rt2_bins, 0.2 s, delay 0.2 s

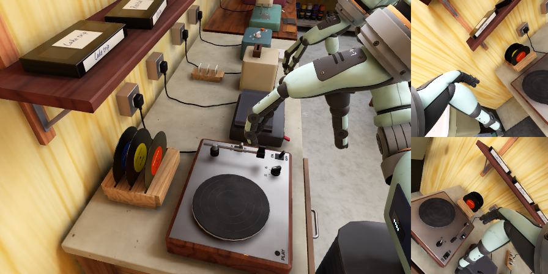R 395 -190 394, -7 0 -100, 100 0 -7, 81, tips 13 -10 103, 18 89 104, 3 90 105. L 474 127 468, -1 0 -100, -100 0 1, 81, tips 13 10 103, 18 -89 104, 3 -89 105. Camera 547 379 678, 10 -74 -66, -99 -14 1

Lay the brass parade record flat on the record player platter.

0 142 128 100 128 134 128 0 128 128 128 128 128 128 128 128 128 127 127 114 128 128 128 0 128 128 128 128 128 128 128 128 128
